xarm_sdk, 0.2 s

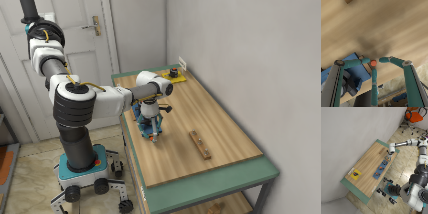R 388 -353 38, 0 0 -100, -87 -50 0, 33, tips 0 -23 199, 19 11 199, -20 11 200. Base. Camera 210 -1129 782, 22 78 -59, 96 -30 -3
arm.set_servo_cartesian([388.3, -352.7, 38.5, -179.8, -0.2, -60.1])
arm.set_gripper_position(158)
arm.move_thumb(0.0, -22.8, 199.5)
arm.move_index(19.5, 11.4, 199.4)
arm.move_middle(-19.9, 11.0, 199.8)
base.move(0.0, 0.0, 0.0)

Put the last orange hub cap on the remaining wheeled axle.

arm.set_servo_cartesian([388.1, -352.6, 33.2, -180.0, -0.3, -60.3])
arm.move_thumb(0.0, -22.7, 199.6)
arm.move_index(20.0, 10.8, 199.4)
arm.move_middle(-19.8, 10.8, 199.8)
